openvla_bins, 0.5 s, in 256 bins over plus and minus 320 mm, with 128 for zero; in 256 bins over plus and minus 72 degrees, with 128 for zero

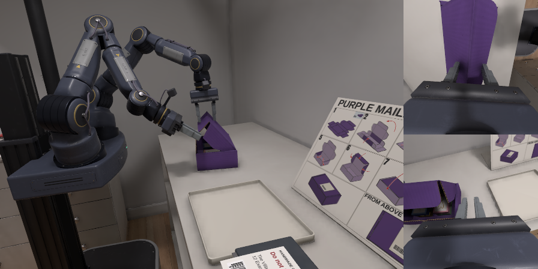R -16 4 827, 86 49 16, 3 27 -96, 16. L 21 -67 1007, 12 95 27, -99 12 0, 52. Base. Camera 387, -8 -96 -28

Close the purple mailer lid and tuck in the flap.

138 137 77 95 103 128 60 130 133 129 129 133 112 94 128 128 128
